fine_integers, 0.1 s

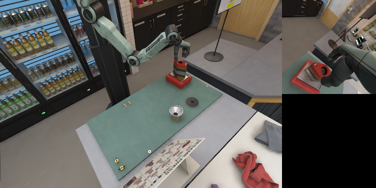R 331 534 1086, 6 2 -100, -40 92 0, 68, tips 20 13 149, 31 100 150, 8 99 150, -13 48 79. Base. Camera 1157 55 1685, -68 12 -72, 27 96 -10
33082,53362,108575,-6316,30115,155,6766,1975,1272,14865,3108,9952,14961,820,9945,14977,-1348,4822,7940,0,0,0

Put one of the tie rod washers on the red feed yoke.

33068,53321,109165,-6317,30135,127,6785,1947,1235,14878,3085,9991,14967,820,9964,14972,-1346,4824,7910,5,0,-3
